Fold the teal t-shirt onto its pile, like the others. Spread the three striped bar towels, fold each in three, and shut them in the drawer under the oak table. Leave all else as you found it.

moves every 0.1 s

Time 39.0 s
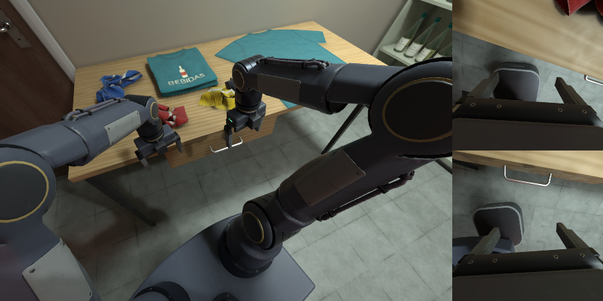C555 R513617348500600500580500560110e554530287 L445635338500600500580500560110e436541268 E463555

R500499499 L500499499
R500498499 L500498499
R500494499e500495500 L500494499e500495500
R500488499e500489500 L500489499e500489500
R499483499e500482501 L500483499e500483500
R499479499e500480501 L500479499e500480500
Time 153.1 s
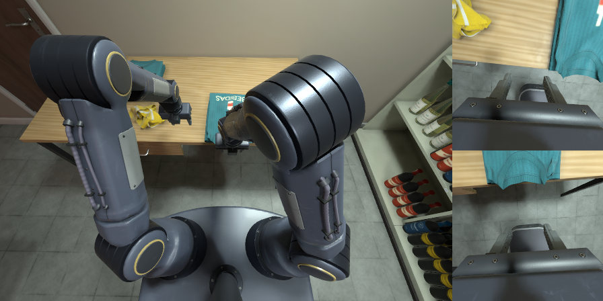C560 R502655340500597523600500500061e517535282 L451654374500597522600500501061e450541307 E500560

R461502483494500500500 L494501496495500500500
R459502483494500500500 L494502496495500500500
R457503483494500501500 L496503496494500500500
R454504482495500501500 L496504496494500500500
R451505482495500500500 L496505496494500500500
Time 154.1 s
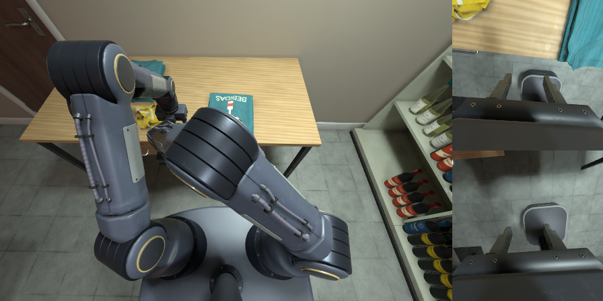C560 R454660323500600503600500500061e494549278 L447660371500600503600500501061e448546313 E500560

R472505490497500500500 L500506497497500500500
R484503493
hold
L501499499
hold
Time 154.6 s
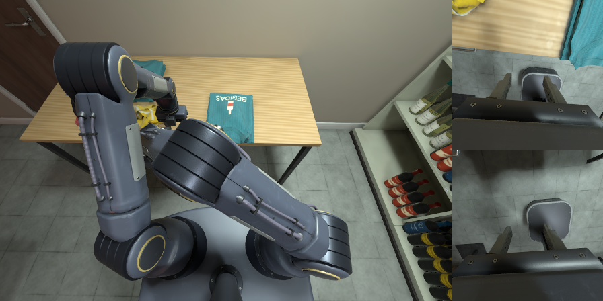C560 R446662320501600500600499500061e490553278 L446662370500600500600500501061e448547315 E500560

hold
hold
R502499500
hold
R502499500
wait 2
E501500
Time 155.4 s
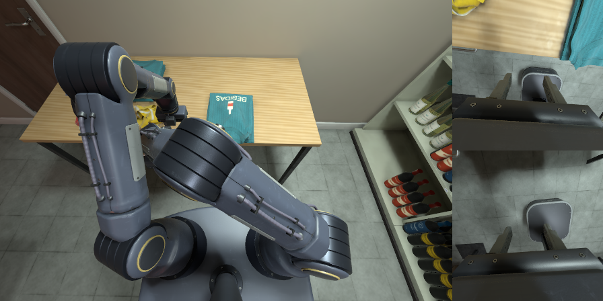C560 R447662321500600500600500500061e490553278 L446662370500600500600500501061e448547315 E500560

E514500
E540500
E567500
E579500
E566500
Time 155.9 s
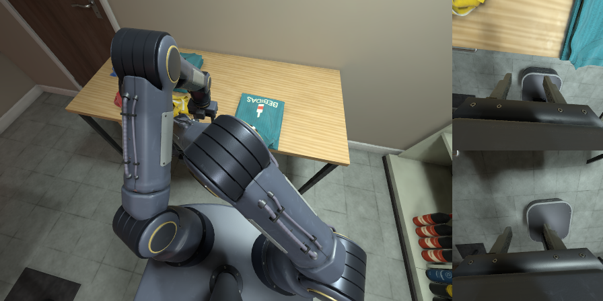C560 R470662331500600500597500475061e501553279 L482662379500600500597500476061e469547325 E514560

hold
hold
hold
hold
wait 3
Re504499504
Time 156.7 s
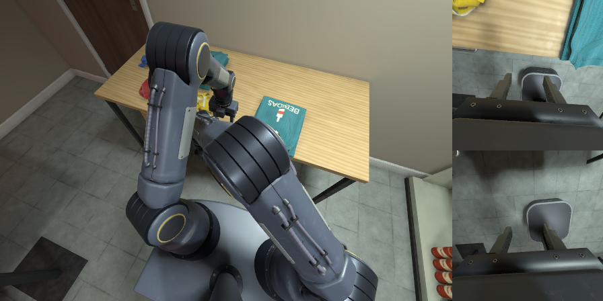C560 R479662333500600500594500466061e505553279 L496662380500600500594500466061e478547327 E520560

Re510498508
Re513497510
hold
hold
hold
hold
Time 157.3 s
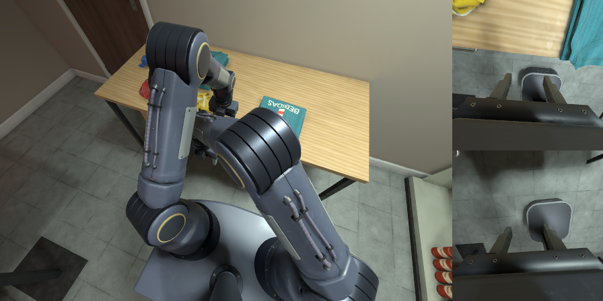C560 R479662333501600500594500466061e509552282 L496662380500600500594500466061e478547327 E520560

B500502497
B500506491
B499512483
B499517475
B499522468
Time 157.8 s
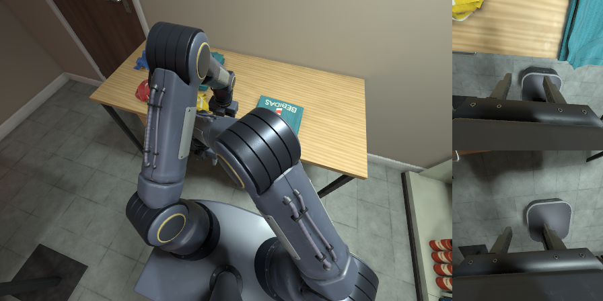C560 R479662333500600500594500466061e509552282 L496662380500600500594500466061e478547327 E520560

B500526462
B500530456
B500534450
B500539443
B500542438
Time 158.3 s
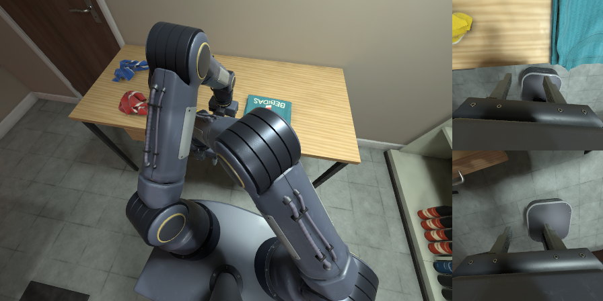C560 R479662333500600500594500466061e509552282 L496662380500600500594500466061e478547327 E520560

B500546432
B500548430
B500552424
B501555419
B501556417
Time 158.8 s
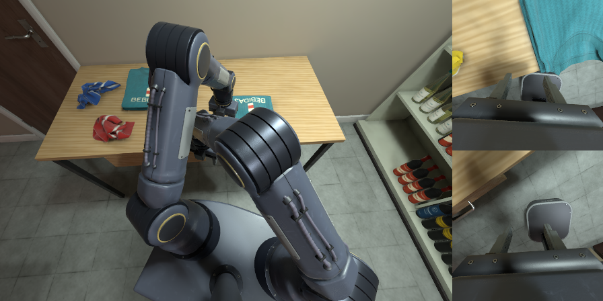C560 R479662333500600500594500466061e509552282 L496662380500600500594500466061e478547328 E520560

B502558416
B501559414
B502560411
B501560411
B502562410
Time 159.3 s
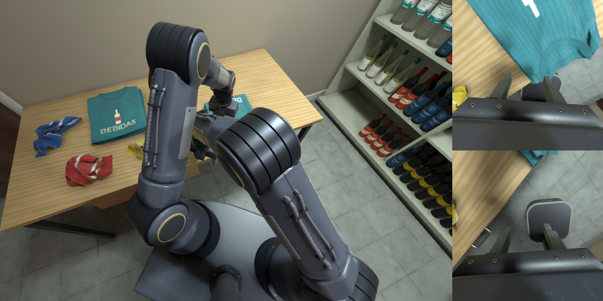C560 R479662333500600500594500466061e509552282 L496662380500600500594500466061e478547328 E520560

B501560412
B502560412
B501558414
B502558414
B501556418
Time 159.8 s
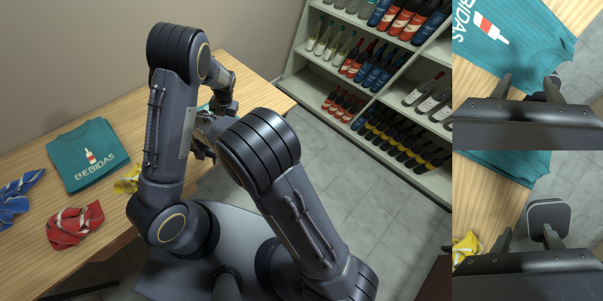C560 R480662333500600500594500466061e509552282 L496662380500600500594500466061e478548328 E520560

B501553424
B500550427
B501547430
B500543435
B500541440
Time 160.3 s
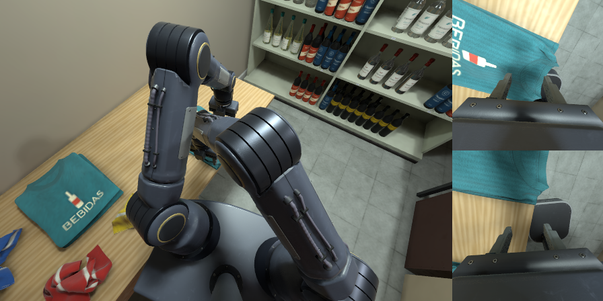C560 R480662333500600500594500466061e510552282 L496662380500600500594500466061e479547327 E520560

B500538444
B500533451
B499528458
B499524465
B500520471
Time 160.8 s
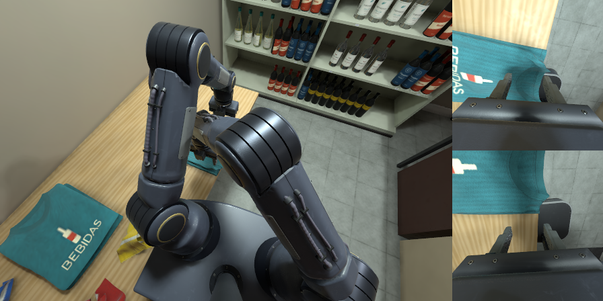C560 R480662333500600500594500466061e509552282 L496662380500600500594500466061e479547327 E520560

B500515478
B500510485
B499505493
hold
hold
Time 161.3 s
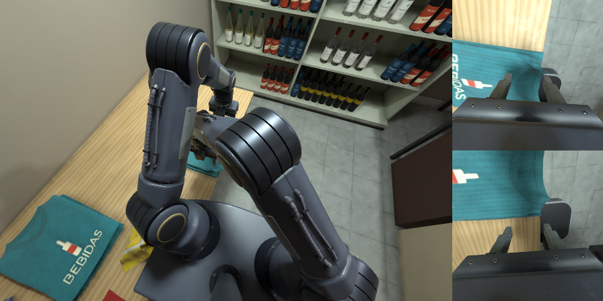C560 R480662333500600500594500466061e509552281 L496662380500600500594500466061e479547327 E520560

hold
hold
R500504500 L501504499
R501509501 L501508499
R502515502 L501514500
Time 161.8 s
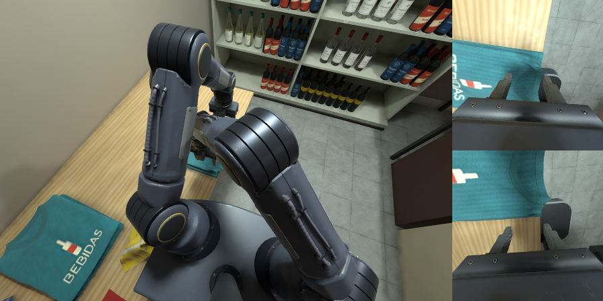C560 R479664334500600500594500466061e509553283 L496664380500600500594500466061e479548328 E520560

R502519503500501500503 L502519501500501500503
R501523504 L502524501
R501525504 L502526501
R501526503 L501526500500501501500
R501527502 L502526500
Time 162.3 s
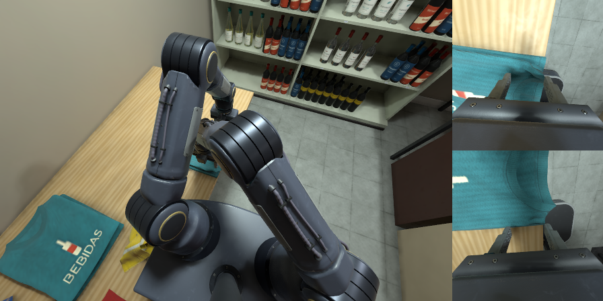C560 R480676336501600500594499465064e506561288 L497676381500600500594500465064e482556334 E520560

R501527501500501501500 L501526500501501500500
R501526500 L500526500
R501524499 L500525499
R501522499 L501522499
R501517499 L501516498
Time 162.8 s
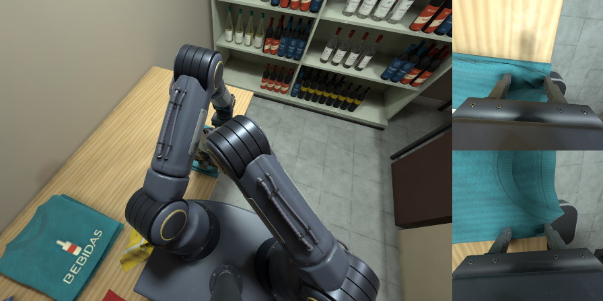C560 R480689336500600500593500464064e504569293 L497689381500600500593500464064e484565340 E520560

R501512499 L501511499
R500506499 L500506499
hold
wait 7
R500502499
R500503499 L501503499
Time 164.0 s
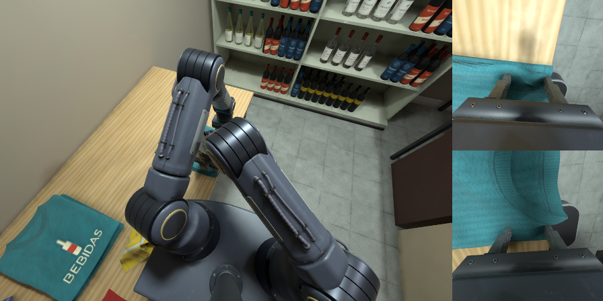C560 R480692337500600500593500464064e503572295 L497692382500600500593500464064e485567341 E520560

hold
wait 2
R501502498500500499497 L500502499500500500497
hold
hold
R500503499500500500500
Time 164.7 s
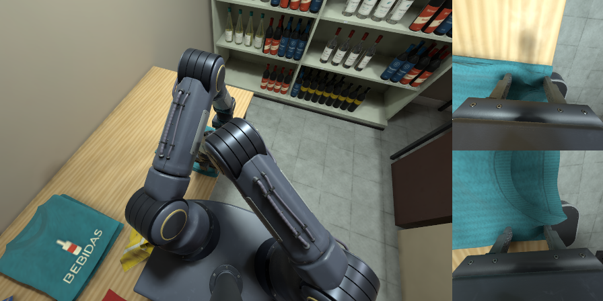C560 R480692337500600500593500464061e503572294 L497692382499600500593501464061e485567341 E520560

R501503499500500500496 L500502498500500500496
R501502498
R501502498500500499495 L500503499500501499495
R500503499 L499503499
R499503499499500500496 L498502499500500500495
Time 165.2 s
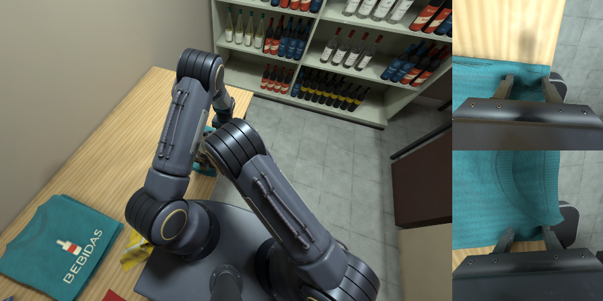C560 R480692337500600501593500464053e503572294 L497692382500600500593500464053e484567342 E520560

hold
R500502498500500500495 L499503499500500500496
R499502499
R500503499500500499496 L498502499500500500495
R500503499
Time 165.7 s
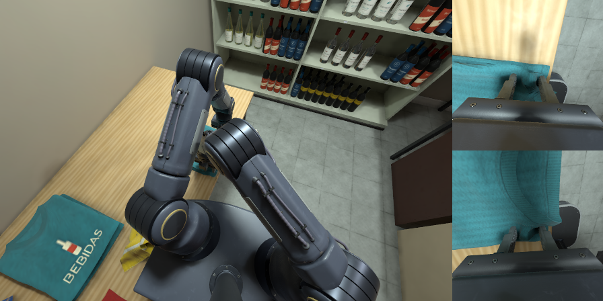C560 R479692337500600501593501464042e503572294 L496692382500600501593500464042e484567342 E520560

R500502498499500500495 L498503499499500500494
R499502498 L498503499
R499503499500500499495 L498503499500500500495
hold
R500502498500500500495 L498503498500500500495
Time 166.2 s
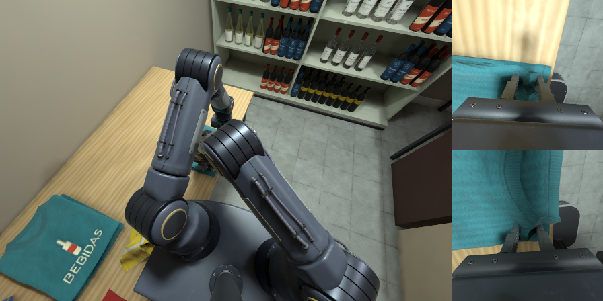C560 R478692338500600501593500464034e502573294 L496692383500600500593500464034e483567342 E520560

R500502499 L498503499
R500503499499500500495 L498503499500500500494
R499503499
R499502498500500499495 L498503498500500500494
L497503498
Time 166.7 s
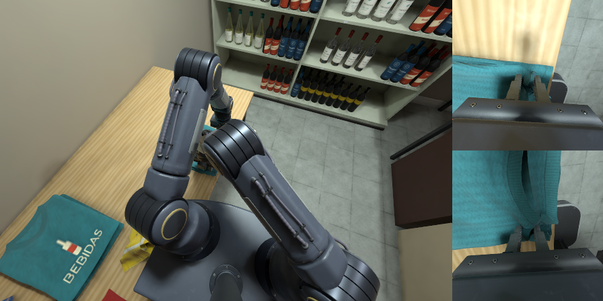C560 R477692338500600500593500464022e502573294 L495692383500600501593500464023e483567342 E520560

R500503498500500500495 L497503498500500500494
R500503499
R499503499499500500494 L498503499499500501494
L497504499
R499503498500500500492 L497504499500500500492
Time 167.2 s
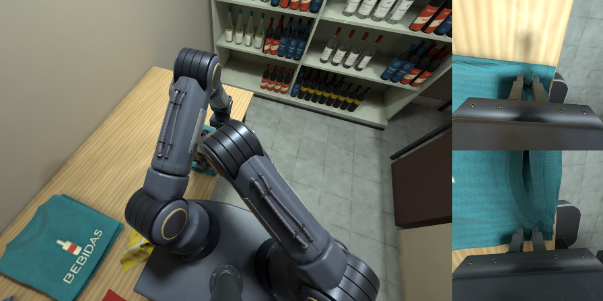C560 R477692338500600500593500464015e502574294 L494692383500600500593500464016e482567342 E520560

R499503498500500500492 L497503499500500500492
R499503498500500500495 L498503499500500500494
R499503499499500500495 L497504499500500501494
R498503499
L496503500
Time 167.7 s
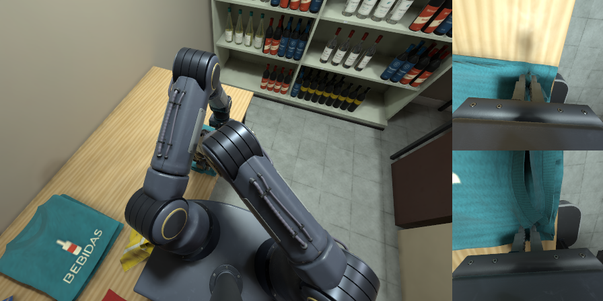C560 R476692339500600500593500464008e501574294 L494692383500600500593500464008e482567342 E520560

R497503499
L496503500
hold
hold
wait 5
R500503498500500500510 L498503499500500500508
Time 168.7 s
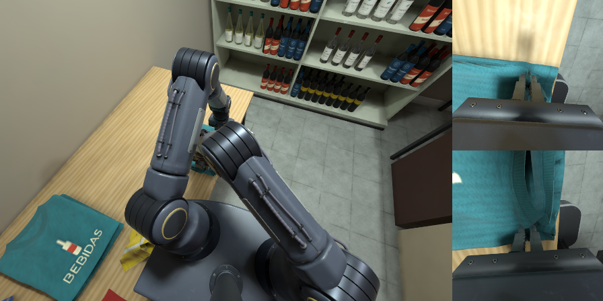C560 R475692339500600500593500464008e501574294 L493692383500600500593500464008e481567343 E520560

R500503498500500500508
hold
hold
R500502498500500500503 L499503498500500501505
R502502497 L501503497
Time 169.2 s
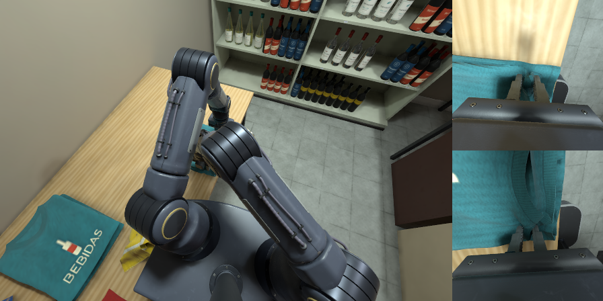C560 R475692339500600501593500464017e501574294 L493692383500600500593500464021e481567343 E520560

R505502496500500500510 L503502497500500500506
R505502496 L503502497
R504502497499500500505 L502502497500500500505
L503502497
R503502497499500500505 L502502497500500500505
